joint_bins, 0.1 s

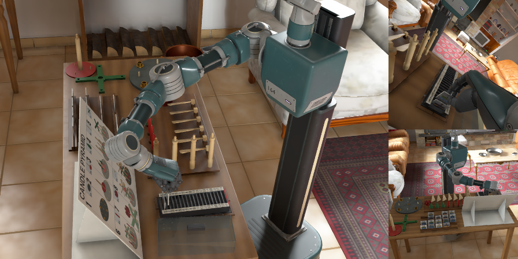R joints 79 8 -79 47 116 -107 -110, 544 30 97, -10 4 -99, -89 44 10, 0, tips 15 39 124, 23 53 125, 6 54 125, -10 43 56, -22 42 51. Torso joints 609. Base. Camera 1134 878 1155, -48 -61 -63, -81 59 5

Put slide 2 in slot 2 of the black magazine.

126 128 128 127 127 129 126 0 128 128 128 128 128 128 128 128 128 128 128 128 128 128 128 128 128 128 128
